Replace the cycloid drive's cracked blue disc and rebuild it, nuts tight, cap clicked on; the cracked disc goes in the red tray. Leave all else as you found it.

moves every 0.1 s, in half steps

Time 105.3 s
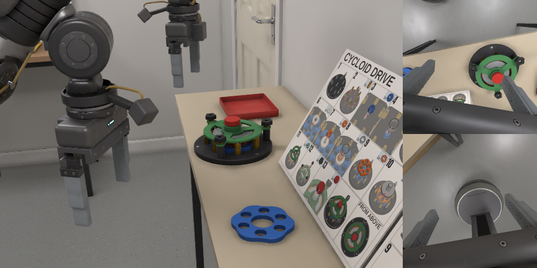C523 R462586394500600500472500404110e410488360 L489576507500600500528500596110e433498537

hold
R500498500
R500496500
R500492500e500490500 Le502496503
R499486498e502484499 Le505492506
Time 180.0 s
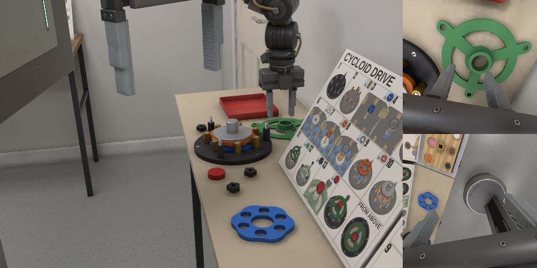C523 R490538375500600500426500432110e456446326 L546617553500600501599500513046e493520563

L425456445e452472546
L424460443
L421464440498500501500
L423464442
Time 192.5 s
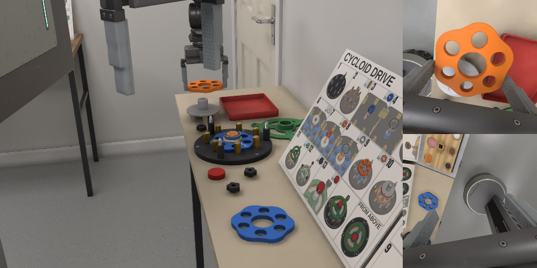C523 R490538375500600500426500432110e456445325 L498610599500600499599500513109e443516592

L475520607
L476534601
L481554582
L489570557
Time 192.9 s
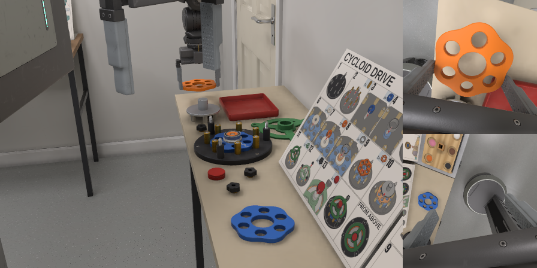C523 R490538375500600500426500432110e456445325 L493616622500600499599500513109e449519591

L495568529
L497552510
L499530498
hold
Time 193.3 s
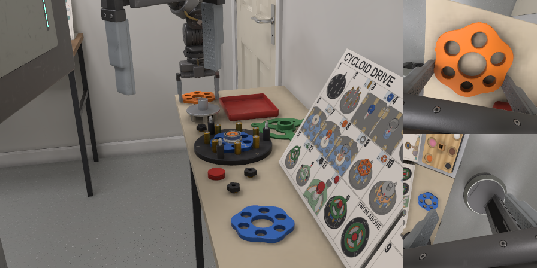C523 R490538375500600500426500432110e456445325 L492629628500600500599500513109e455525588

hold
hold
hold
hold
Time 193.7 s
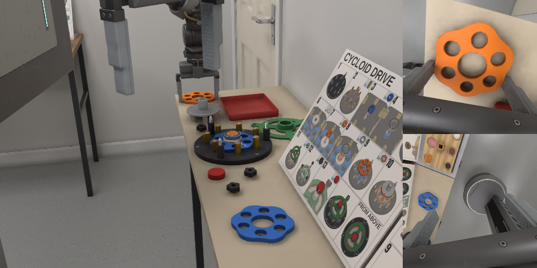C523 R490538375500600500426500432110e456445326 L491629627500600500599500513109e455525588

L502500499500500500510
hold
L500492500
L502472499
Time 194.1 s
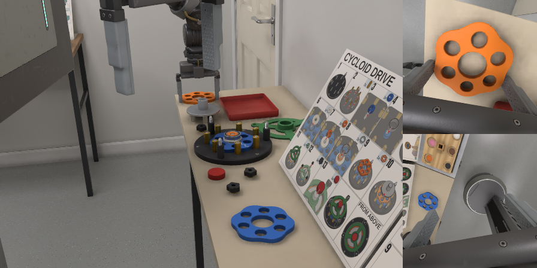C523 R490538375500600500426500432110e456445326 L492629627500600500599500513110e455524588

L504452486500500500460
L508436463500500500460
L513440433500500500460
L520456410500500500461
